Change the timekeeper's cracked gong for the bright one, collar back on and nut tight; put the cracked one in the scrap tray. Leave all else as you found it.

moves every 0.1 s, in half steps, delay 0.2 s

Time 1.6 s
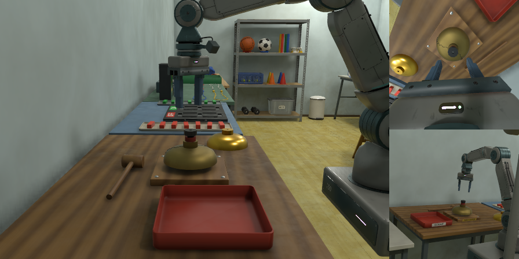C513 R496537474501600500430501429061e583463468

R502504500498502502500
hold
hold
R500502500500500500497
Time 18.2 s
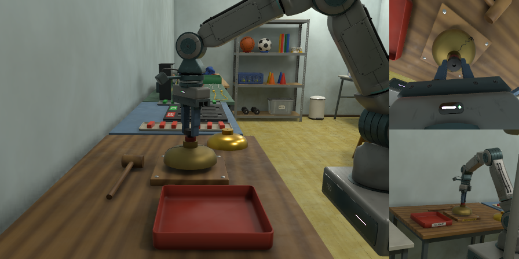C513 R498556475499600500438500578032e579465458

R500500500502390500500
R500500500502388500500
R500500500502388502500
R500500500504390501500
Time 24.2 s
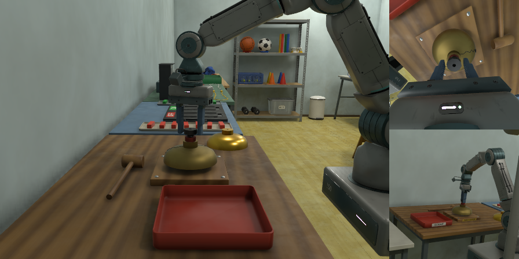C513 R497555474500600500410500543045e579465461

R500500502500528500500
hold
R500500500500500500460
R500500498500498500460
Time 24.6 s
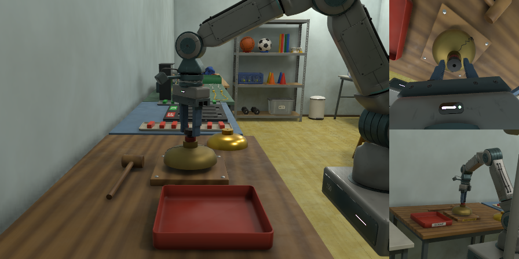C513 R498555474500600500442500581045e578466457

R500500498500498500467
R500500498500500500500
R500500500500494500500
R500500500500456500500
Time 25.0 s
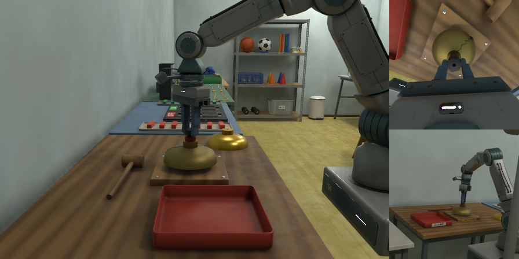C513 R498555475500600500441500581032e579466457

R500500500500416500500
R500500500500394500500
R500500500502390500500
R500500500502388500500
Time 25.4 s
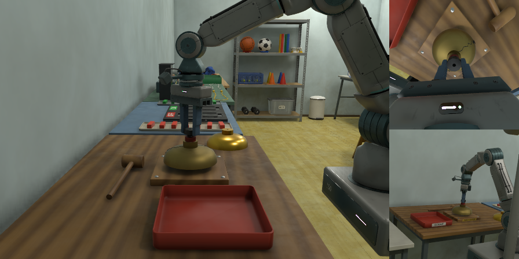C513 R498555475500600500421500561032e579465459

R500500500502388502500
R500500500502388502500
R500500500502390502500
R498500500502390502500
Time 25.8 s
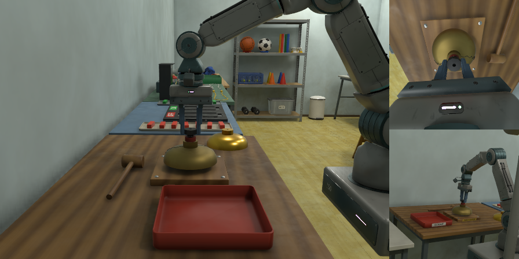C513 R498555474500600499401500487032e579465464

R498500500502390502500
R498500498503388503500
R498500498503388503500
R498500498503388503500
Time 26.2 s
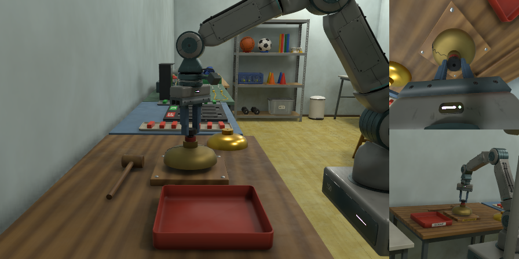C513 R498555475501600499439500421032e579465468

R498500498502390502500
R498500498502390502500
R498500498501390504500
R498500498501388504500
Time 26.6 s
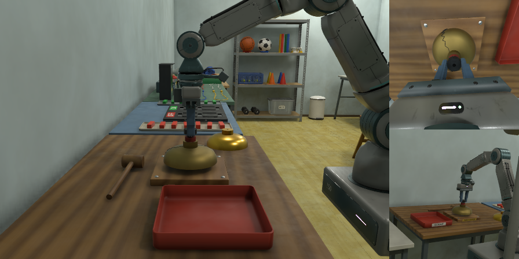C513 R498555475501600500513500401032e579465472

R498500498503388503500
R498500498501388504500e504502528
R498500498501390504500
R498500498501390504500
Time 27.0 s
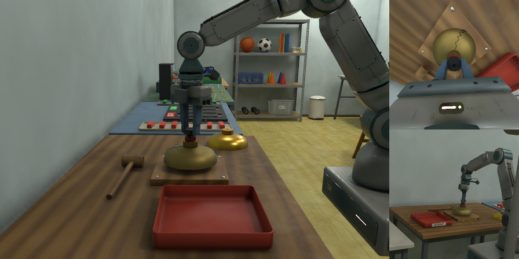C513 R498555475501600500579499439032e580465476

R500500498501390504500
R500500498501388504500
R500500498501388504500
R500500498501388504500
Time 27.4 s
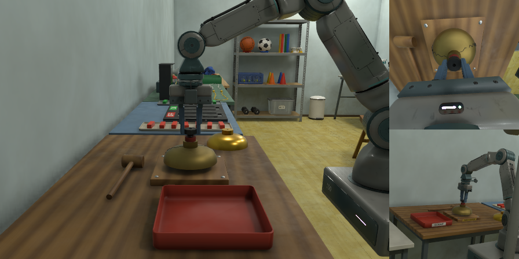C513 R498555475501600500599499512032e580466482

R500500498500390502500
R500500498500390502500
R500500498500396502500
R500500498500432502500
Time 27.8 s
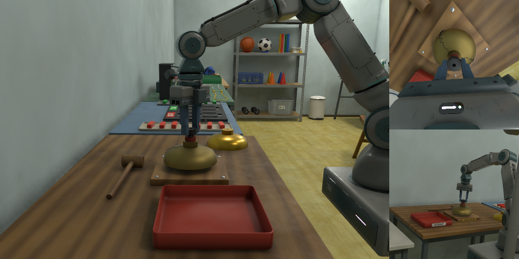C513 R498555475501600500561499579032e579467487

hold
hold
R500500498498500502500
hold
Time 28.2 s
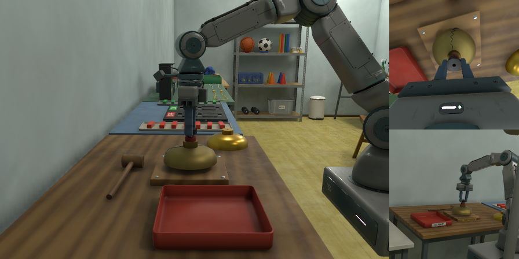C513 R498555475501600500516499599032e579468490

hold
R500500498498500502513
hold
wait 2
R500502502500508500500
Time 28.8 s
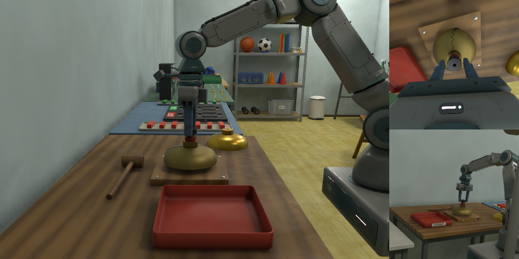C513 R498555474500600500515500599045e579468490

R500502500500544500500
R500500500500584500500
R500498500500606500500
R500498500498610500500
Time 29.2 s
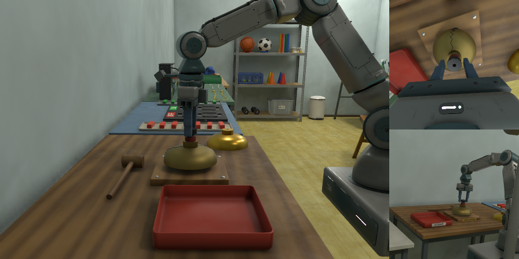C513 R497555474500600500527500596045e579468489

R500500500498612500500
R502500500498612500500
R500500500500610500500
R500500500500610500500
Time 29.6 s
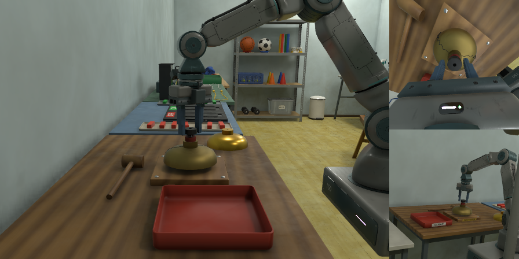C513 R498555474500600500586500551045e580466484

R500500500500610500500
R500500500498610500500
R500500500498610500500
R500500500498612498500
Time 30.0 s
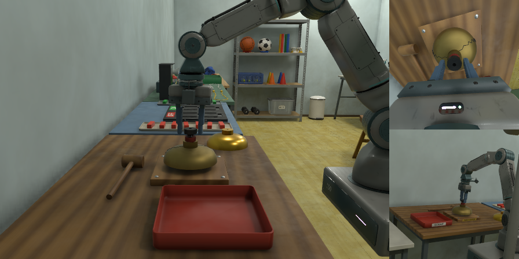C513 R498555474499600500597501475045e580465479

R500500500498612498500
R500498502498610500500
R500500502500610500500
R500500500500610500500
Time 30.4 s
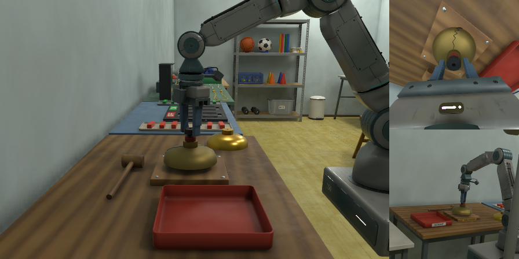C513 R498555474500600500551500414045e580465475

R500500498498610500500
R500498500498612500500
R502498500498612500500
R500502500498610500500
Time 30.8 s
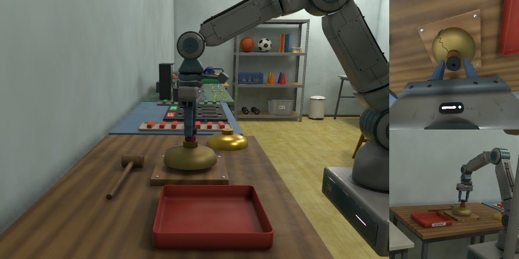C513 R497555474500600500475500403045e580464470

R500502500498610500500
R500500500500610498500
R500500500500610498500
R500500500498612500500
